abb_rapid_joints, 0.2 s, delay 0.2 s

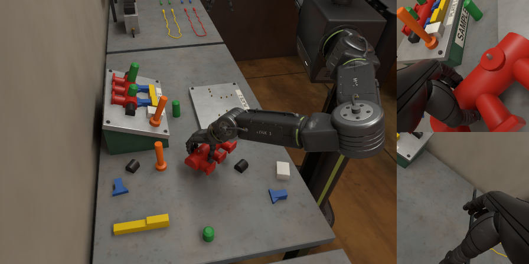R joints 145 92 -122 132 -100 80 -139, 410 -339 277, 0 0 -100, 100 0 0, 81, tips 13 -10 103, 18 89 104, 3 90 105, -11 90 102, -24 88 86. L joints 101 78 -124 114 75 -31 0, 475 315 66, 8 10 -99, -77 63 0, 42, tips 14 -12 105, 17 -66 105, 3 -66 105, -11 -66 102, -23 -61 92. Torso joints 742. Base. Camera 473 950 749, 2 -73 -68, -100 -3 0
T_ROB_R: MoveAbsJ [145.3,91.8,-121.9,131.9,-99.7,80.3,-139.1], vmax, fine, tool0;
T_ROB_R: g_MoveTo 80.6;
T_ROB_R: Set_thumb [12.6,-10.4,103.3];
T_ROB_R: Set_index [17.7,89.0,104.3];
T_ROB_R: Set_middle [3.3,89.6,105.3];
T_ROB_R: Set_ring [-10.5,89.9,102.2];
T_ROB_R: Set_little [-23.7,87.9,85.8];
T_ROB_L: MoveAbsJ [101.5,78.2,-123.6,113.9,75.4,-31.5,-0.4], vmax, fine, tool0;
T_ROB_L: g_MoveTo 41.7;
T_ROB_L: Set_thumb [13.8,-11.9,104.7];
T_ROB_L: Set_index [16.7,-66.4,105.4];
T_ROB_L: Set_middle [3.3,-66.1,105.5];
T_ROB_L: Set_ring [-10.8,-65.5,102.0];
T_ROB_L: Set_little [-23.5,-61.4,92.0];
Set_torso [742.0];
Set_base [0.0,0.0,0.0];

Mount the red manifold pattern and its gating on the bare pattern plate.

T_ROB_R: MoveAbsJ [145.3,91.9,-121.9,132.0,-99.8,80.3,-139.1], vmax, fine, tool0;
T_ROB_R: Set_thumb [12.5,-10.3,103.3];
T_ROB_L: MoveAbsJ [98.7,70.1,-118.4,111.4,106.1,-36.0,-42.0], vmax, fine, tool0;
T_ROB_L: g_MoveTo 26.5;
T_ROB_L: Set_thumb [13.8,-48.9,91.7];
T_ROB_L: Set_index [17.7,-45.4,100.4];
T_ROB_L: Set_middle [4.0,-53.0,102.4];
T_ROB_L: Set_ring [-10.6,-60.9,101.4];
T_ROB_L: Set_little [-23.5,-59.4,92.0];
Set_base [0.0,-0.1,0.0];
